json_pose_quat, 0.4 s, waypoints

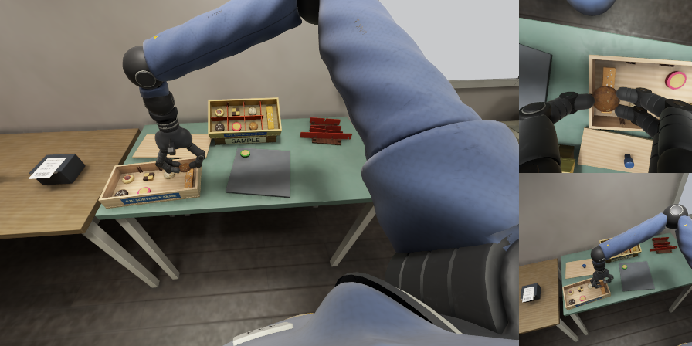R 734 -12 97, 0 -1 -100, 27 96 -1, 32, tips 0 -28 159, 15 26 160, -15 26 160. Base. Camera 131 -37 631, 63 -29 -72, -42 -91 0
{"arm": {"position": [0.734, -0.012, 0.097], "rotation": [0.000, -0.134, -0.991, 0.005], "gripper": 0.032, "thumb": [0.000, -0.028, 0.159], "index": [0.015, 0.026, 0.160], "middle": [-0.015, 0.026, 0.160]}, "base": [0.000, 0.000, 0.000]}

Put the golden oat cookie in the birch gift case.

{"arm": {"position": [0.741, 0.082, 0.093], "rotation": [-0.001, -0.134, -0.991, 0.002], "gripper": 0.017, "thumb": [0.000, -0.023, 0.157], "index": [0.015, 0.022, 0.159], "middle": [-0.015, 0.021, 0.158]}}
